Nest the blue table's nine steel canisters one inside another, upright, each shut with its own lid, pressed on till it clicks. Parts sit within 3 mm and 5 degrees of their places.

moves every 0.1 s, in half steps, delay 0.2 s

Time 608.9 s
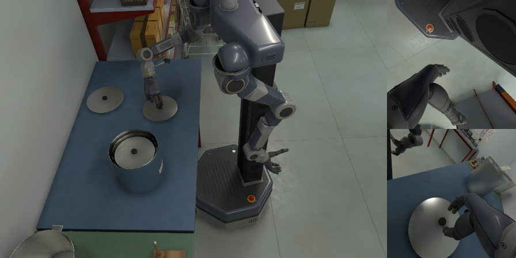C550 R433796538501600496524496403038t515520624i524572626m507572626r490540566l479539559e481749614 L587852483596519521518402504096t515521618i521385619m504385620r487384617l472387596e570744476

R500526500t500504500i500494500m500494500
R500516500t500504500i500494500m500494500
Rt500505500i500494500m500494500
Rt500505500i500494500m500494500
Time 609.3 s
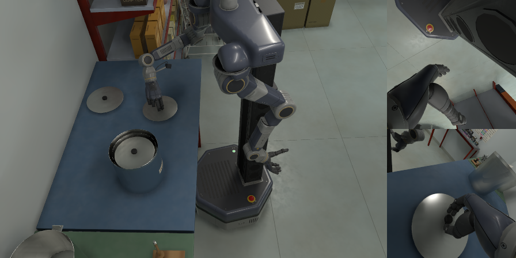C550 R433802539501600496524496403026t515524625i524565626m506565626r490540566l479539559e482750613 L587852483596519521518402504096t515521618i521385619m504385620r487384617l472387596e570744476

Rt500505500i500494500m500497500
Rt500503500i500499500m500500499
Rt501510497i499495498m500494497r500500499
R500502500t501519494i498491496m499490495r500500497l500500498
Rt502525491i497487495m499486494
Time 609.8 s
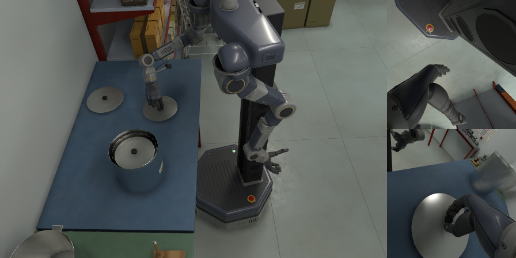C550 R433802539501600497524497403020t515527625i524561626m507563626r490540566l479539559e482750613 L587852483596519521518402504096t515521618i521385619m504385620r487384617l472387596e570744476

Rr500500497l501500497
R500498498i498487496r500500497
R500486496l501501498
R499470492r500500497l500500498
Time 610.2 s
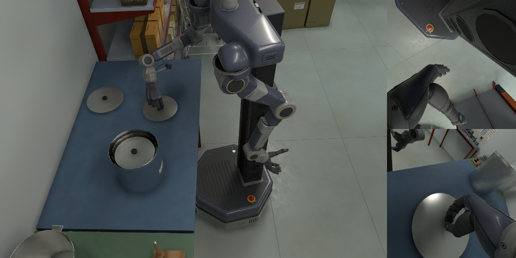C550 R433802538501600497524497403017t515529624i524560626m506561625r490540562l479539556e482750613 L587852483596519521518402504096t515521618i521385619m504385620r487384617l472387596e570744476

R500454482
R496444470500502500500r500501497l500500498
R495432458500504500500
R493424446500504500500
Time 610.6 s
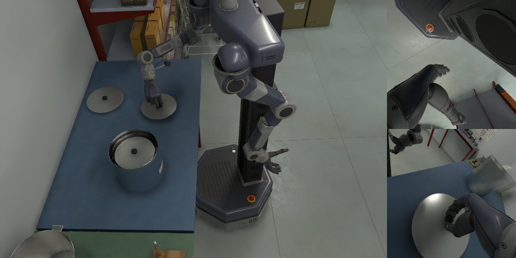C550 R433793535501600497523497403017t515529624i524560626m506561625r490540559l479539554e478749613 L587852483596519521518402504096t515521618i521385619m504385620r487384617l472387596e570744476

R492422434500504500500r500501498l500501498e427482481
R489426425500506500500e418478472
R489428423500506500500e417476464
R491428423498506500500m499488495r500501499l500501499e418472458
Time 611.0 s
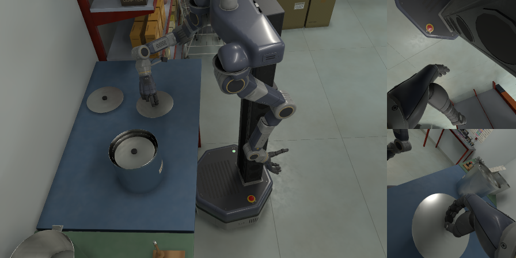C550 R430776521501600497520497402017t515529624i524560626m506561625r490542557l478540552e463745609 L587852483596519521518402504096t515521618i521385619m504385620r487384617l472387596e570744476

R491430423498506500500
R491430423500506500500
R488432421500506500500
R488438419498506500500
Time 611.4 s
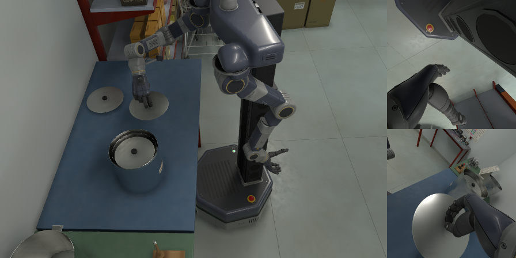C550 R427759501501600497515497401016t515529624i524560626m505561625r490542556l478541551e444738597 L587852483596519521518402504096t515521618i521385619m504385620r487384617l472387596e570744476

R490450415498506500500e445456432
R489460413498508502500e453456427
R487472407498508502500e464464422
R486486403498508500500e474468417
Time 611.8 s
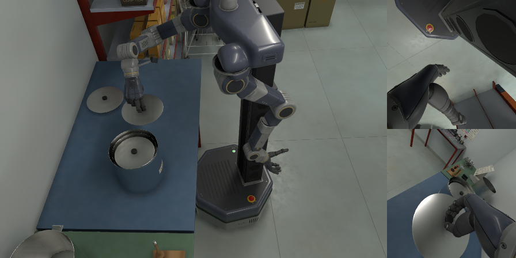C550 R424748482501600497510497401016t515529624i524560626m505561625r490542556l478541551e431728582 L587852483596519521518402504096t515521618i521385619m504385620r487384617l472387596e570744476

R486494401498508500500
R486500399500508502500
R486504399500508502500
R486504401498508502500
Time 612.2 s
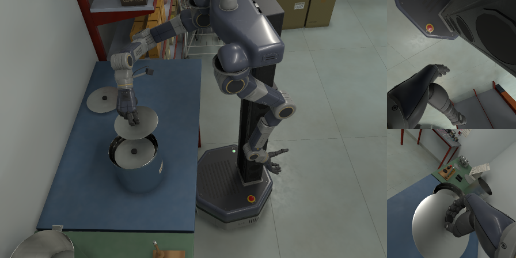C550 R420748459501600498504497400016t515529624i524560626m505561625r490542556l478541551e426721562 L587852483596519521518402504096t515521618i521385619m504385620r487384617l472387596e570744476

R487504413498506502500e509474424
R489504429498506502500e510476436
R490504451e510484452
R492502467498504502500
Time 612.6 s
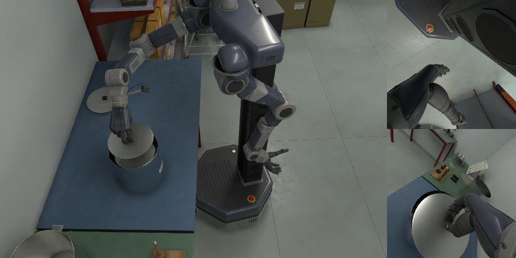C550 R417748440501600497499497400016t515529624i524560626m505561625r490542556l478541551e427715543 L587852483596519521518402504096t515521618i521385619m504385620r487384617l472387596e570744476

R494500485i497487495r499501499
hold
hold
hold
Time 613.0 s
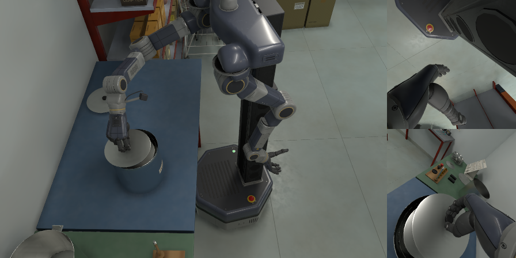C550 R416749437500600497498497400017t515529624i524560626m505561625r490543556l478542551e429713539 L587852483596519521518402504096t515521618i521385619m504385620r487384617l472387596e570744476

hold
hold
R503500506
hold
R502498504
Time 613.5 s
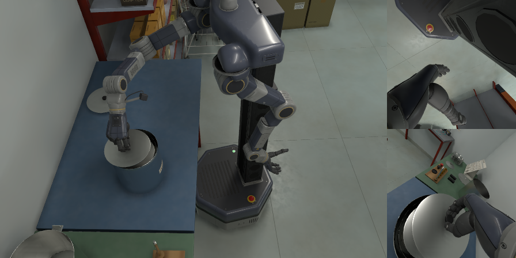C550 R416749437500600497498497400017t515529624i524560626m505561625r490543556l478542551e429714539 L587852483596519521518402504096t515521618i521385619m504385620r487384617l472387596e570744476

hold
hold
R511500511t501523492
R522502517
R520506518
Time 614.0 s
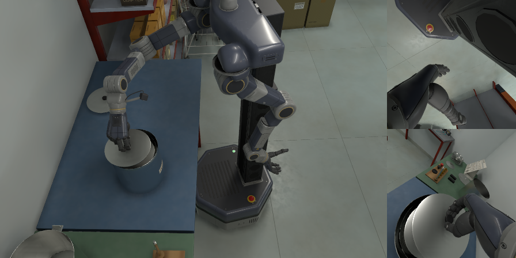C550 R417749438500600497498497400017t515529624i524560626m505561625r490543556l478542551e428714540 L587852483596519521518402504096t515521618i521385619m504385620r487384617l472387596e570744476

R514514514
R507532507
R502544502
R502536502
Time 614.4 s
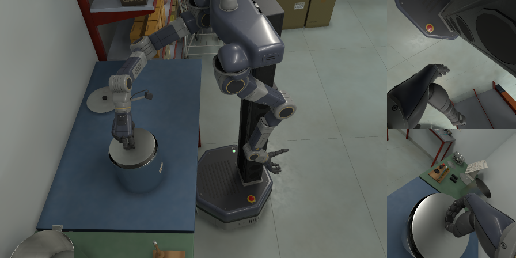C550 R420755440500600497498497400017t514529624i524560626m505561625r490543556l478542551e429718543 L587852483596519521518402504096t515521618i521385619m504385620r487384617l472387596e570744476

R502520502
R502514504
R502516502
R502524502
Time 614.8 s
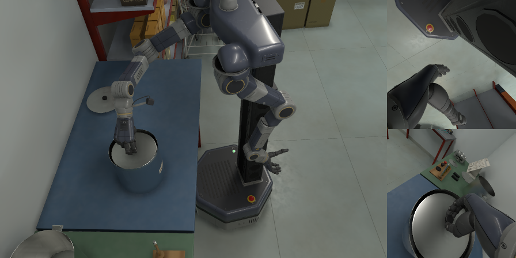C550 R420759440500600496498496400017t514529624i523560625m505561625r490543556l478542551e430721544 L587852483596519521518402504096t515521618i521385619m504385620r487384617l472387596e570744476

R500530502i498487495m501489496
R500530502t504524492i498488496m500488495
R500528502
R500518502
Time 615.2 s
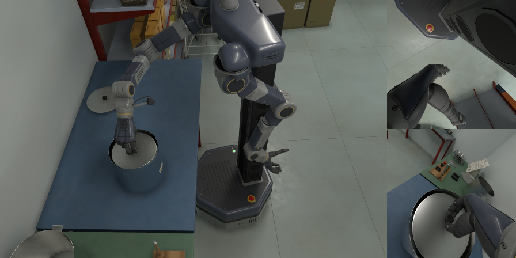C550 R420759440499600496498496400017t514529624i524560626m506561626r490543556l478542551e430721543 L588852483596519521519402504096t515521618i521385619m504385620r487384617l472387596e570744476

R500508502e499498504
R502498502e497494504
R502492502
R502490502
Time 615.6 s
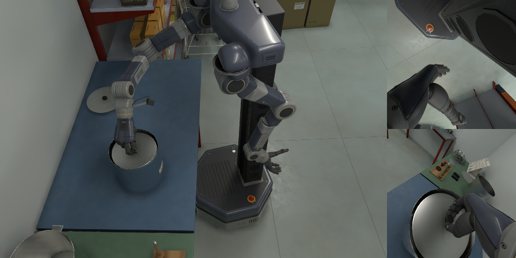C550 R420759440500600497498497400017t514528624i524560626m505561625r490543556l478542551e429720544 L587852483596519521518402504096t515521618i521385619m504385620r487384617l472387596e570744476

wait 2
R502494502t502518495i499491497m500491496
R502498502t501506499i500497499m500497499
Rt500499500i500501500m500501500
Rt500498500i499503500m500502500
Rt500497500i499504500m500503500
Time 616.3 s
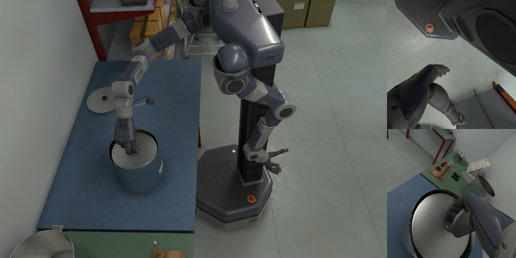C550 R420759440500600496498496400019t514527624i524560626m505562626r490543556l478542551e429720544 L587852483596519521518402504096t515521618i521385619m504385620r487384617l472387596e570744476

R500494502t500497500i500504500m500504500
R500476502t501490500i500514500m500513500r500498504l500499504
R501456506t501492500i500513500m501513500r500499504l500499503
R493448523500502500500r500498507l501498506
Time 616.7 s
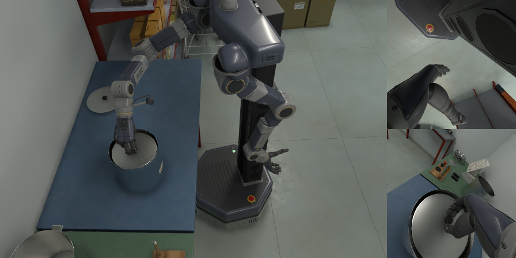C550 R420756440500600496498496400029t514522624i524567626m505567626r490543556l478541551e429719543 L587852483596519521518402504096t515521618i521385619m504385620r487384617l472387596e570744476

R479452543500506500500l501500503
R466476569500512500500r500500504l500500503e483498559
R456504588500514498500r500500502l500500502e487514578
R453520594500514498500r500500502e496526583
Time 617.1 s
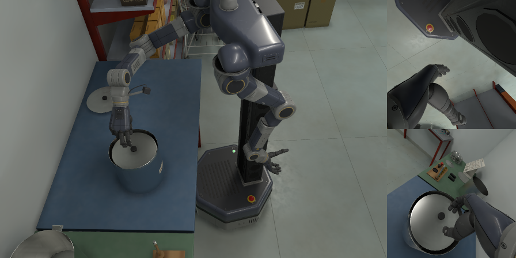C550 R415747449499600496493496400045t515517624i523577626m506577626r490541563l478540557e426717551 L587852483596519521518402504096t515521618i521385619m504385620r487384617l472387596e570744476

R453524592502516500500e504528580
R453528590502516500500r500500502l501500501e509528575
R455530590500514500500r500499501e515528575
R455532590500514500500e521530570
